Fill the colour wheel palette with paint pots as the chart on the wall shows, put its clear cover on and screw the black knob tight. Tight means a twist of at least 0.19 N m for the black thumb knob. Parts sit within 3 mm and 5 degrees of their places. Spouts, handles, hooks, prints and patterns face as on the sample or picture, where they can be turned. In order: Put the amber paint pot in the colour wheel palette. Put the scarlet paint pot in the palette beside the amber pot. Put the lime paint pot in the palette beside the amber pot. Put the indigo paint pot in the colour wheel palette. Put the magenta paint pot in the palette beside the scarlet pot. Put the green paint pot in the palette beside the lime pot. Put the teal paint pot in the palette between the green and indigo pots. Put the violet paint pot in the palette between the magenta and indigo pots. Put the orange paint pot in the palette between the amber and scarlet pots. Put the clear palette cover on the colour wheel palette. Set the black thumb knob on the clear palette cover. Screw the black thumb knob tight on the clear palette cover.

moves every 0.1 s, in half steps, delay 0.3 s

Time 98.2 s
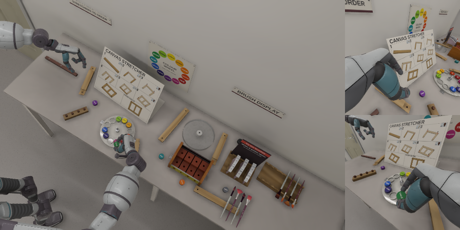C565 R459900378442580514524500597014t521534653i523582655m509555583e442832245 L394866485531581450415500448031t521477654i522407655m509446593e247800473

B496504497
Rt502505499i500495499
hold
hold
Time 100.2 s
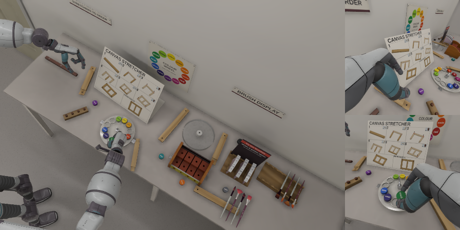C565 R452897383461587528558500581014t523534653i523582655m509555583e434814241 L393866484529581449413500451031t521477654i522407655m509446593e244800478

R494492524494536494500
R494496524492538495500
R494496527492540495500
R494496527493540496500e500528540
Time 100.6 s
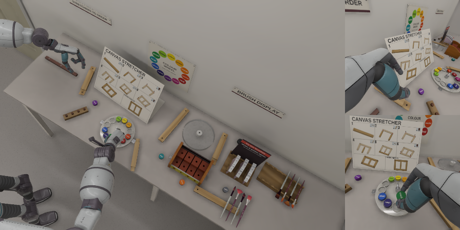C565 R451896388471590532575500567014t522534653i523582655m509555583e434811243 L393866484529581449413500451031t521477654i522407655m509446593e244800478

R494498527494540498500t499505499i501494499e502524549
R494498527494540498500e503524554
R491502528494542498500e500526559
R491504528496542500500e499524564
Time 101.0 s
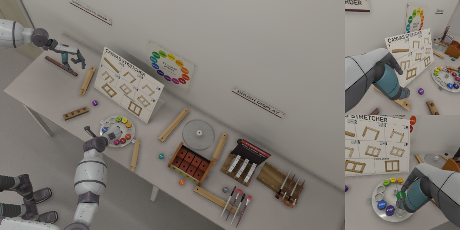C565 R450895393482592534589500546014t522534653i523582655m509555583e434819249 L393866484529581449413500451031t521477654i522407655m509446593e245800478

R493502529497540501500e495522566
R493510526497540501500e494526568
R493508526498540499500e493524569
R493510526498542499500e490526570
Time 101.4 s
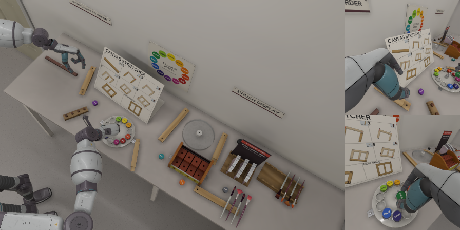C565 R449894399493593536598500519014t521534653i523582655m509555583e434824260 L393866484529581449413501451031t521477654i522407655m509446593e244800478

R493510526500542500500e486528570
R493512526503540499500e483528570
R491516525503540499500e481530566
R491516525503540499500e478532567
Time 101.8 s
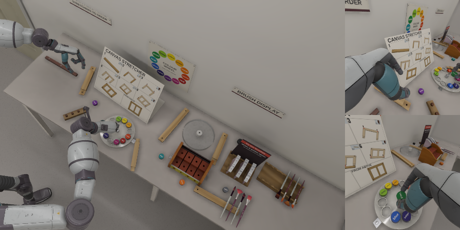C565 R448896404504593537600500490014t521534653i523582655m509555583e433829273 L393867484529581449413500451031t521477654i522407655m509446593e245800478

R493514526504540498500e475532567
R492518523505540496500e474532566
R492520523506540494500e470532564
R492518523507540493500e468532565
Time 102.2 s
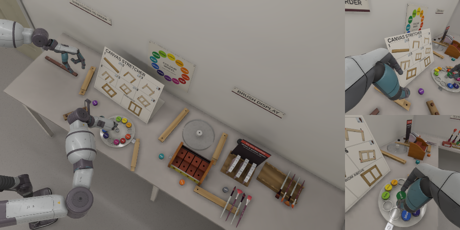C565 R447898410516591538591501459014t521534653i523582655m509555583e429835287 L393866484529581449413500451031t521477654i522407655m509446593e245800478

R492516523508538491500e466530564
R490520522508538491500e461530563
R492520523507538490500e459530564
R492520523508536488500e456526564
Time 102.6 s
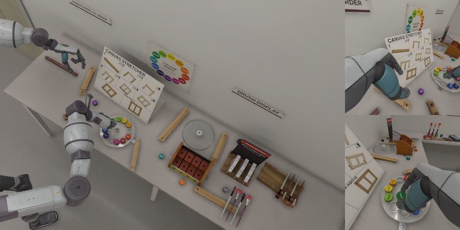C565 R446901415531588537576500435014t521534653i523582655m509555583e423842300 L393866484529581449413500451031t521477654i522407655m509446593e244800478

R490528520507532490500e459526557
R494524517505526489500
R495528511503516492500
R500528504502508497500
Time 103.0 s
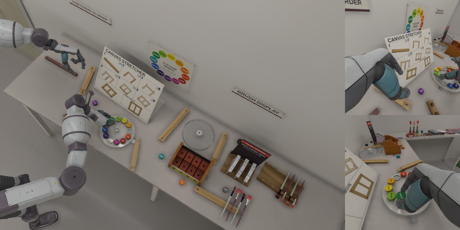C565 R445905420546583532557500418014t521534653i523582655m509555583e415848313 L393867484529581449413500451031t521477654i522407655m509446593e245800478

R502518501
R500508500
hold
hold
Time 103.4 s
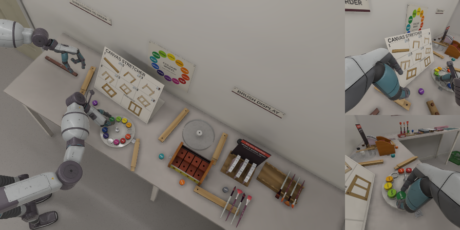C565 R445910422553580529548500412014t521534653i523582655m509555583e409852320 L393866484529581449413500451031t521477654i522407655m509446593e245800478

R499496502500502500500
R501494503
R501498503500502500500
R501508498
R499512497
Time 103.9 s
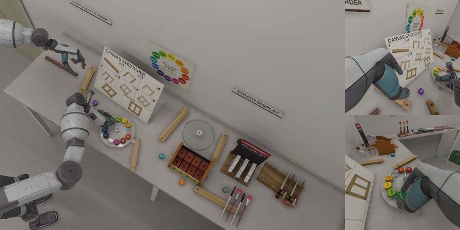C565 R445911422553580529547500412014t521534653i523582655m509555583e408852320 L393866484529581449413500451031t521477654i522407655m509446593e245800478

R501510498t501505499
R500506500
hold
hold
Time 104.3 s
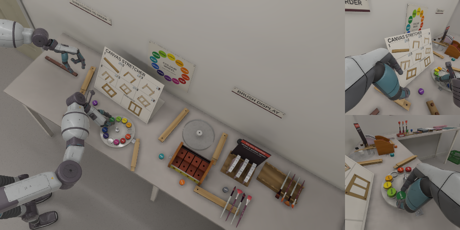C565 R445911422553580528547500412014t521534653i523582655m509555583e407853321 L393866484529581449413500451031t521477654i522407655m509446593e245800478

hold
R499502502
hold
R500500500
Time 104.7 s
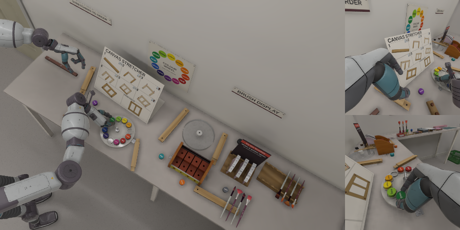C565 R445912422553580528547500412014t523534653i523582655m509555583e407853321 L393866484529581449413500451031t521477654i522407655m509446593e245800478

R500500500
hold
Rt500503499i500496499
Rt500501500i500499500
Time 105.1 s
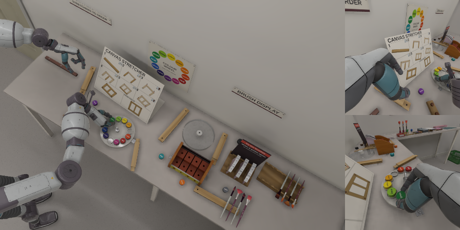C565 R445912422553580528547500412014t522534653i523582655m509555583e407853321 L393866484529581449413500451031t521477654i522407655m509446593e245800478

Rt501500500i500501500
Rt500499500
Ri500501500
Rt500499500i500501500
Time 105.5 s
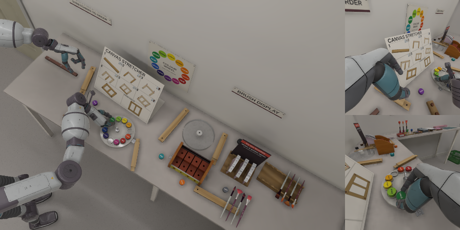C565 R445912422553580528547500412015t522533653i523582655m509555583e407853321 L393866484529581449413500451031t521477654i522407655m509446593e244800478

Rt500497500i500503500
Rt500494500i499506500m500500503
Rt500491500i499508500m500500506
Rt500494500m500500507
